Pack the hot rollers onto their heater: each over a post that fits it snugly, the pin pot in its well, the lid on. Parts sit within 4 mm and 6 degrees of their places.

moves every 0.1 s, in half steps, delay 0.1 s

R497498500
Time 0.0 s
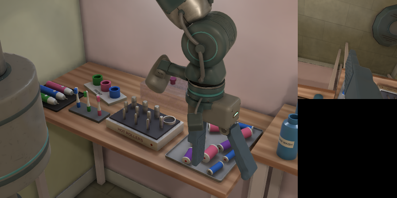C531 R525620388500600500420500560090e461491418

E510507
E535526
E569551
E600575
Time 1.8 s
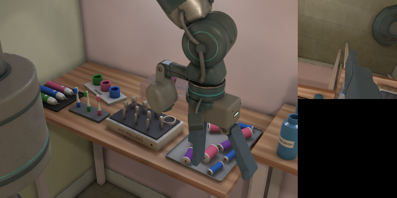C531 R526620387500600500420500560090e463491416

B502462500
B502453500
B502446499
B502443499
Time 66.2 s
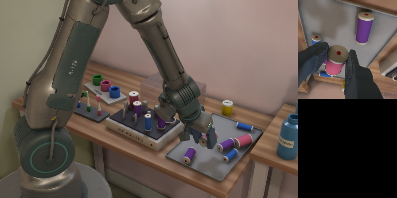C531 R539677483528589536424498565034e477539439

R491480508497502505500
R491482508498504507500
R488480508497504508500
R487478509495504510500
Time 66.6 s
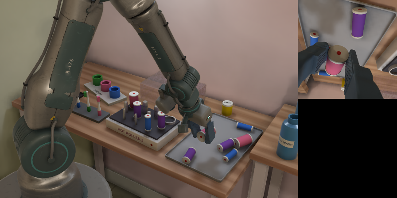C531 R538674485525591533425496566034e473537438

R485476514494504508500
R483476517493506513500
R478472524491508517500
R472468528489510523500
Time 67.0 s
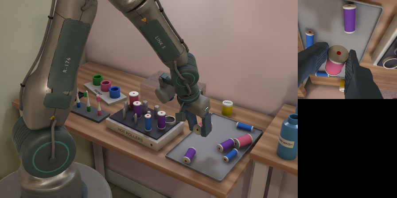C531 R535669489518594528428493569034e470536438

R465466536485512527500
R462466541483512530500
R462470544482514532500
R460474545483514533500
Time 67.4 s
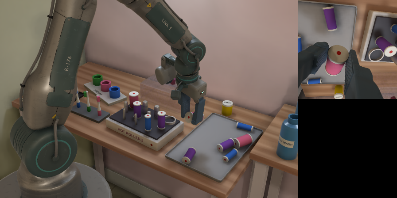C531 R528662497501599517436488576034e468536442

R459478546484514533500
R458480546485514534500
R459482544484514533500
R458484544485512533500
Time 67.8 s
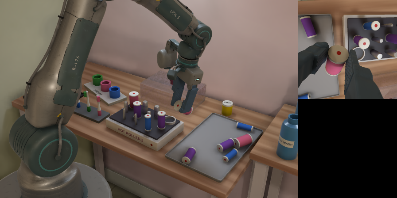C531 R520658507479598505448484584034e473540450

R458486547483514534500
R459488548484514535500
R460490546484514532500
R460492545485514533500
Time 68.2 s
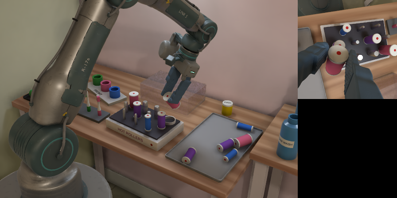C531 R510655518454588496462485591034e481550463

R459494546484514532500
R460496548485514533500
R460496548484514532500
R460498546484514535500
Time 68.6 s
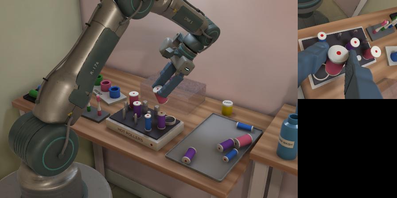C531 R503655527436576492473488596034e486558471

R462500546483514534500
R462504547485514533500
R465506542486512529500
R472508532488510524500
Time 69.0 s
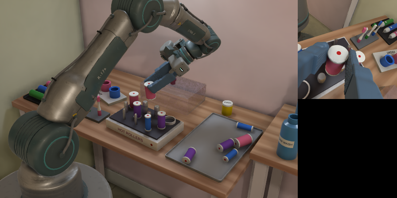C531 R495655537419558490485495599034e492570480

R482506519493508515500
R491502507
hold
hold
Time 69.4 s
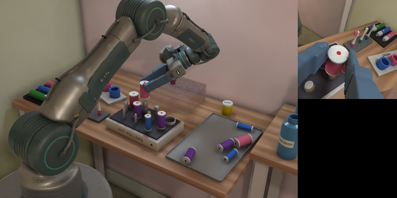C531 R492657541414550491489499599034e494576484

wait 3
R499498496
hold
hold
R498498498
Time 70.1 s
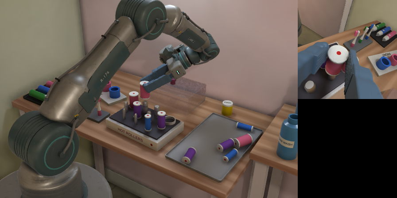C531 R492657541414550491489499599034e494576484

R498506500502500500500
R496516500504500499500
R496520499
R498518498
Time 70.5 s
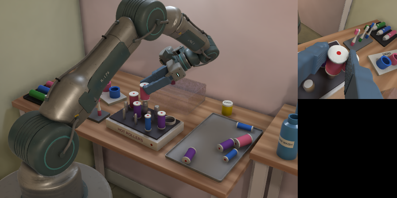C531 R492660541414551492489497599034e494577484

R498518498
R498520498
R498526498
R498534498
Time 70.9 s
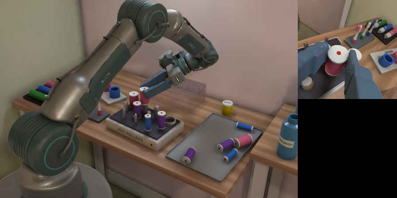C531 R492664541414551492489497599034e495579485

R498540498
R498538498500500500500
R498528498
R496520497
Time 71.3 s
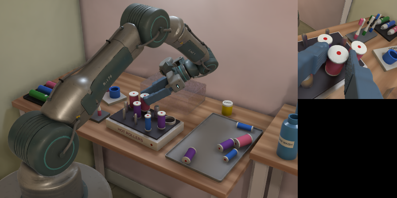C531 R492671541414550492489497599034e496583487

R496512497
hold
hold
hold
R498498498
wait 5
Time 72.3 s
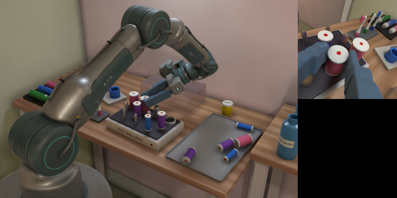C531 R492672541414550492489497599034e497584487

hold
hold
R498498498500500500510
R498498498500500500507
hold
R498500498
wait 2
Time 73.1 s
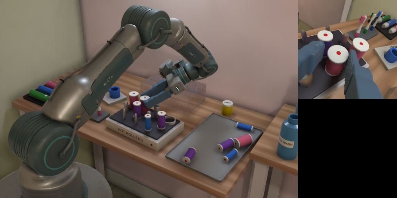C531 R492672541414550492489497599041e497584487

R498498498
R498498502
R499494506
R507482505
R518470503
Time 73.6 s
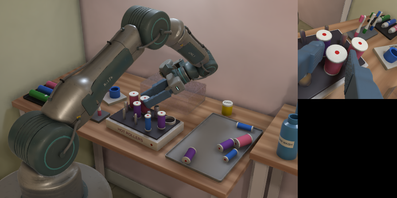C531 R492672542414550492489497599041e497585488

R526456500
R531450499500502500500
R528454490500512500500
R525464480498524500500
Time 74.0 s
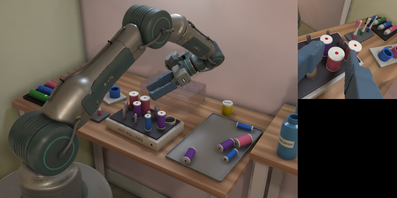C531 R498663542414550494491497600041e498583486

R526474471498534500500
R530484468496538500483
R531492467496538498500
R531496469496538498500
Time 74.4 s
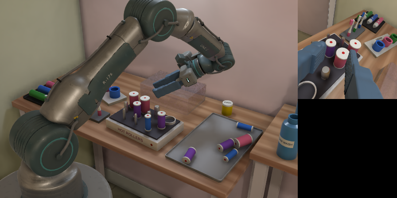C531 R505659535416551517519500598024e500572473

R530498468498538498500
R533500468498538499500
R533500467495538498500
R532502468495538498500
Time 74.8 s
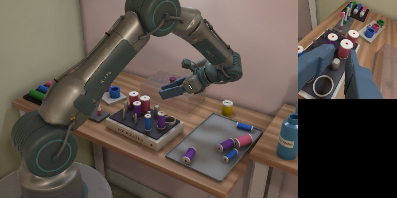C531 R512659530422552536543501590024e501566465

R533502468496538497500
R534504468496538498500
R533504467496538498500
R533506467496538498500
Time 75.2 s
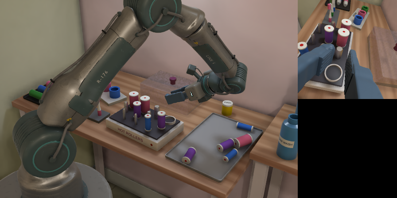C531 R519660523436554555566503575024e501560455

R534506466496538499500
R535506466497538497500
R533506467497538498500
R532508465497538498500
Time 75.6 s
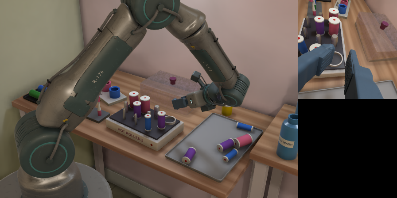C531 R527662516454556569585504553024e499555447

R535510466496538498500
R536510465496538498500
R535510465496538499500
R536510464494538499500
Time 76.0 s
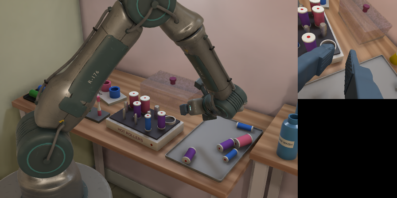C531 R535665508475557578596505527024e497551440

R535510463494538499500
R536510463496538498500
R535512463496538498500
R537514463496540498500
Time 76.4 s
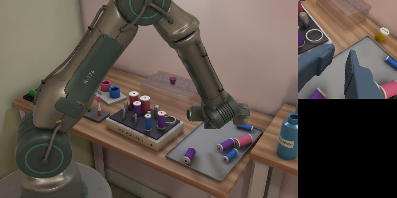C531 R544668499500560580600505496024e495548434

R534514464496540498500
R534516462496538499500
R535516460496538499500
R536516461495538497500
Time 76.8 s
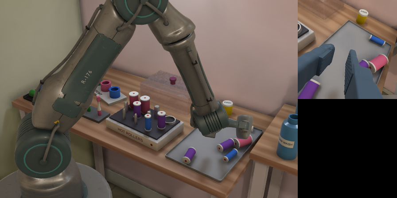C531 R551671492520562576596504471024e494547433

R534518461495538498500
R534522460496540497500
R535524460496540497500
R533526462496538498500
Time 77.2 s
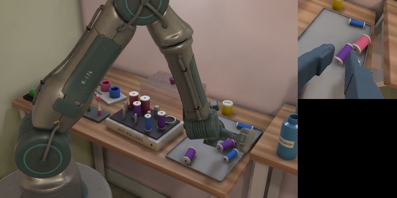C531 R559676484541564565584502445024e494547432

R528524467497530500500
R519520476497522500500
R509510486497512500500
R501502496499506499500
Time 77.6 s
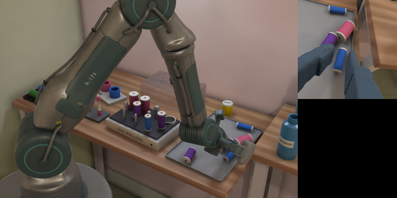C531 R564681478553565555572501430024e497550434

R499496499
hold
R497496500
hold
R496496501
hold
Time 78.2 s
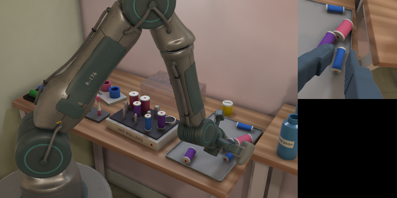C531 R565681478554565554570500429024e497550435

hold
hold
R500508500
R500520500
R500530500
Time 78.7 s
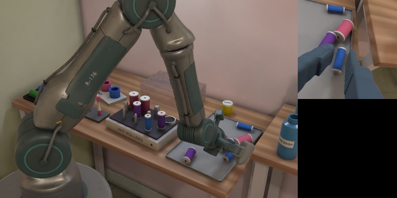C531 R565683478554565554570500429024e499552435

R497532500
R497528500
R497522500
R497514500
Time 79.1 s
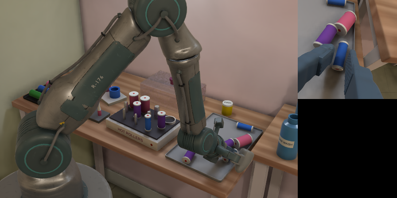C531 R565689478554565554571500429024e504555436

R499506499
hold
hold
R497498500500500500476
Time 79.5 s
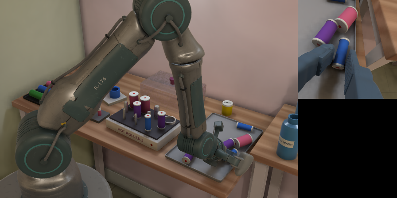C531 R565691478554565554571500429024e505557437

hold
hold
hold
hold
hold
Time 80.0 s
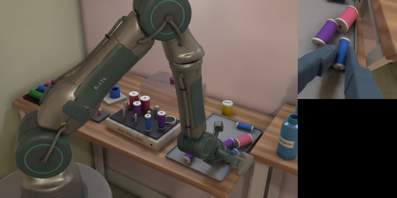C531 R565691478554565554571500429020e506557437

R497494500
R497482500
R496468501501498499500
R489444506503494497500
R476424513507488496500
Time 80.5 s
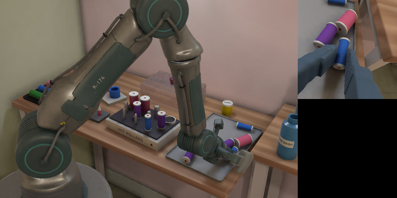C531 R564687478554564555571500430020e501553435

R457418522511478500500
R444426531513470505500
R438440536511466509500
R436450536506462510500
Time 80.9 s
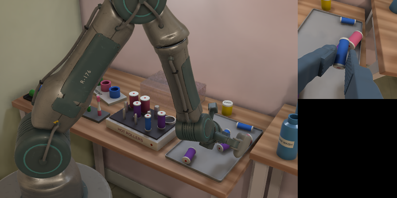C531 R557673482546561565580504440020e492546432

R438460534502460512500
R438466530498462511500
R440472529495462510500
R443476526489462509500
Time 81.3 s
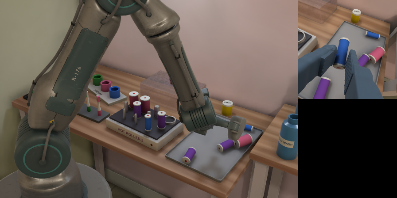C531 R545664489522562575592512463020e484541430

R446480523486462507500
R449482522485464504500
R450484520482464504500
R451486520480466501500
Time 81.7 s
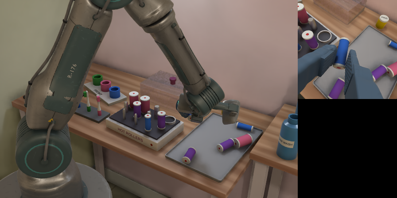C531 R534660495499569572598514487020e479539432

R455488518477466499500
R456488516477468497500
R459490515478470497500
R460490514476470494500
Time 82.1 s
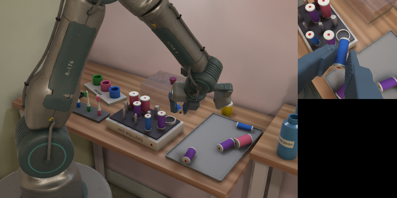C531 R524658499483580558599514510020e474537435

R461490514476470493500
R462492514475470491500
R465494512475472490500
R466492513476472488500
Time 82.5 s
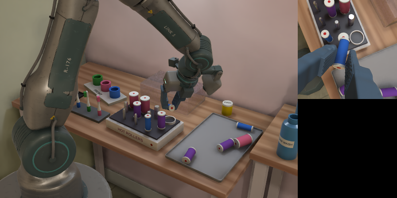C531 R517656502477589538595512529020e470536439

R465492513475474486500
R466494511476474485500
R469496511476474484500
R470496512477474483500
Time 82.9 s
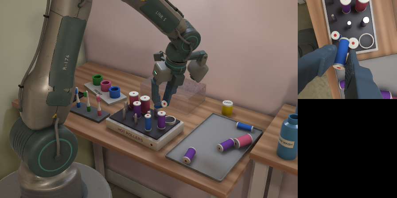C531 R510655504481597517589510545020e464535443

R471494512476476481500
R472494511477476479500
R472496513480476480500
R473498513482474477500
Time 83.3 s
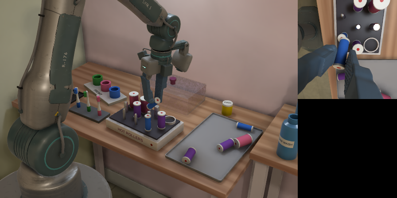C531 R504655507494600498580507559020e459535448

R473498512483474476500
R472498513483476474500
R475498514483476475500
R476500515485474476500
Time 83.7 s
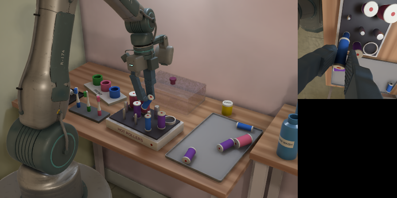C531 R498655510513598485569502573020e454535452

R476500512486474475500
R474502513487474474500
R476504515489474474500
R477504515490474473500
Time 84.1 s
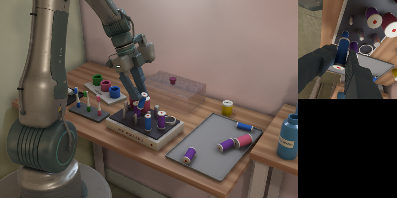C531 R493655514534592479554499584020e448536456

R477508516492474475500
R476510515491474475500
R479512512492478479500
R484510509496482484500
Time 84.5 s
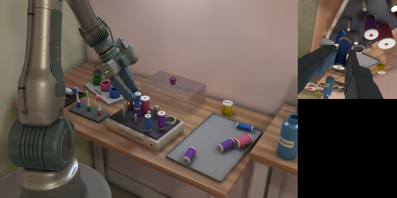C531 R488657517555582482536497593020e443538462

R493506505499490492500
R499500498499496498500
hold
hold
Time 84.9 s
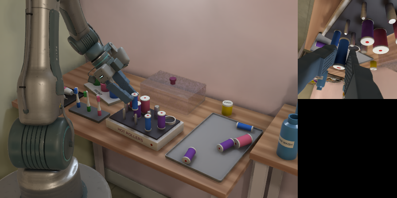C531 R486659519562577485528497596020e440539464

hold
R499498498
R501500496
hold
R503498495
hold
